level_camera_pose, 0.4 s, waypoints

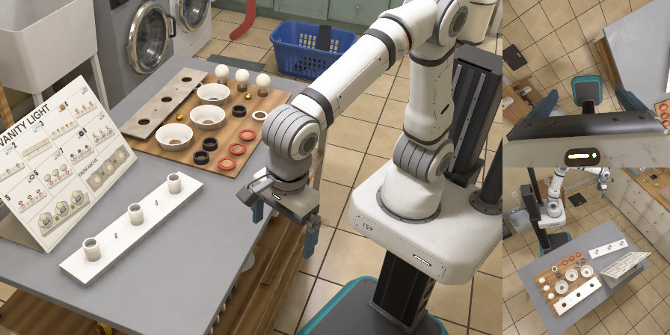R 68 682 629, 0 100 0, -72 0 69, 110. Base. Camera 1015, 1 64 77, 100 -2 0
R517670407500600500428500569110 B500500500

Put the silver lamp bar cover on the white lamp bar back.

R517670407500600500428500570110 B501508361
